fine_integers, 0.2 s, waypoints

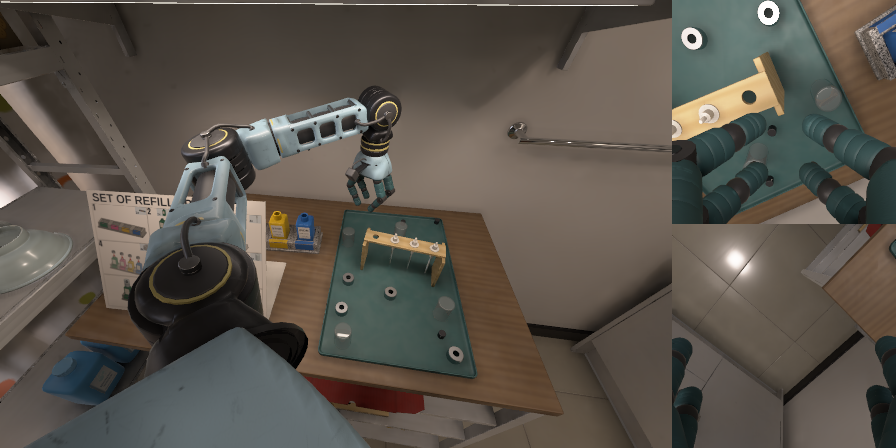R 536 -188 354, 0 0 -100, 0 100 0, 112, tips 19 -66 131, 19 66 131, -19 66 131, -19 -66 131. L 459 436 213, -1 -1 -100, -27 96 0, 22, tips 18 19 131, 19 -19 131, -19 -19 131, -19 18 131. Base. Head 55 43. Camera 102 69 607, 42 60 -68, 82 -58 0
53650,-18835,35419,-5,-31401,36,11170,1857,-6588,13115,1857,6572,13120,-1857,6572,13120,-1857,-6573,13120,45915,43625,21280,4224,-31063,83,2172,1834,1894,13060,1857,-1898,13076,-1857,-1866,13057,-1857,1849,13057,0,0,0,9569,7511

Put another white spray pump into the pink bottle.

53622,-18852,35423,-3,-31397,34,11170,1857,-6583,13117,1857,6567,13123,-1857,6567,13123,-1857,-6567,13123,49391,38492,20161,4222,-31111,155,2163,1833,1888,13063,1857,-1891,13081,-1857,-1876,13052,-1857,1780,13059,-1,4,3,9576,7509
